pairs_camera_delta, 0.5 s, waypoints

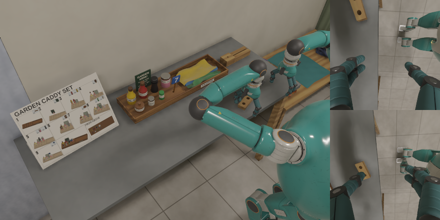R 570 -117 1533, 0 67 74, 59 60 -54, 90, tips 0 -54 146, 12 52 147, -12 53 147. L 377 -15 1441, 0 66 75, 58 61 -54, 90, tips 0 54 146, 12 -52 147, -12 -53 146. Base. Camera 2074, 0 -67 -74

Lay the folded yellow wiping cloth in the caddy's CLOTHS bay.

R: position x=-2 y=-1 z=+3 rotation rx=-0.2 ry=+0.1 rz=-0.1 grip=+1 thumb thumb_x=+0 thumb_y=+0 thumb_z=+0 index index_x=+0 index_y=+0 index_z=+0 middle middle_x=+0 middle_y=+0 middle_z=+0 | L: position x=-2 y=-2 z=+2 rotation rx=+0.6 ry=-0.2 rz=+0.2 thumb thumb_x=+0 thumb_y=+0 thumb_z=+0 index index_x=+0 index_y=+0 index_z=+0 middle middle_x=+0 middle_y=+0 middle_z=+1 | base forward=-1 left=+0 turn_left=+0.0
